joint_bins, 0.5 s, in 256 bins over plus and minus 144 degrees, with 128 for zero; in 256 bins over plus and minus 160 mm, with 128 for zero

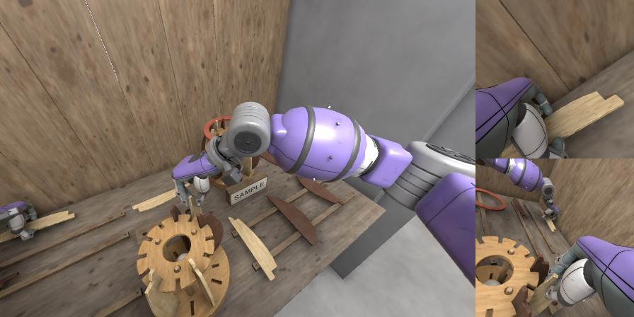R joints 94 27 -75 112 76 -62 12, 406 85 219, -7 8 -99, 32 95 5, 1, tips 15 38 125, 24 54 125, 6 55 125, -10 43 56. L joints 37 57 -7 58 50 -46 11, 475 627 24, 0 0 -100, -86 -51 0, 24, tips 17 -20 107, 17 -74 108, 6 -44 64, -10 -42 57. Torso joints 478. Base. Camera 148 -4 557, 76 -4 -64, -5 -100 0

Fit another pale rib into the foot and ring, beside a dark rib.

128 128 125 133 120 128 134 0 128 123 130 128 130 128 128 130 129 128 128 128 106 138 142 150 150 125 114 24 128 128 128 128 128 128 128 128 128 128 128 128 128 128 128 128
